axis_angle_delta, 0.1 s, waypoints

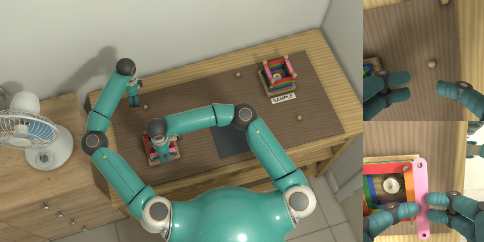R 357 205 140, 0 0 -100, -99 -17 0, 9, tips 0 -15 129, 12 12 131, -12 12 131. L 610 301 152, 0 1 -100, 100 -7 0, 30, tips 0 24 130, 12 -23 130, -12 -23 130. Base. Camera -187 88 1585, 42 2 -91, -9 -99 -7

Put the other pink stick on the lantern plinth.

right position: 1.8 1.0 -1.0; rotation: 0.20 -0.10 0.97 0.7; gripper: 0.0; thumb: 0.0 0.4 -0.2; index: 0.0 -0.3 -0.1; middle: 0.0 -0.3 -0.2
left position: 0.0 0.0 0.0; thumb: 0.0 0.0 0.0; index: 0.0 0.0 0.0; middle: 0.0 0.0 0.0
base: 0.0 0.0 0.0
